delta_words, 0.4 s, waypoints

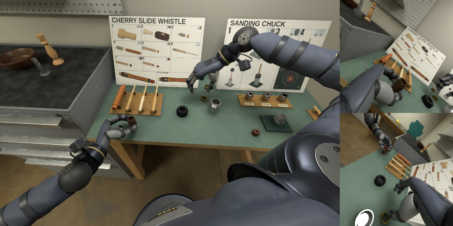R 127 386 430, -1 100 0, -100 -1 5, 50, tips 15 14 125, 24 79 125, 6 80 125, -10 40 66, -21 39 59. L -143 421 283, 80 28 53, 55 0 -83, 24, tips 15 -27 124, 24 -66 125, 6 -67 125, -10 -42 56, -22 -42 51. Base. Camera 1331, 0 79 62, 100 0 0

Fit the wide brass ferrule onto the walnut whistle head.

R right 34 down 40 away 20 cw 3 tipright 1t500500500m500499500r500500500l501500499 L down 1 close 14t501492498i499504498m500504499r500500501l500500501 B500500500
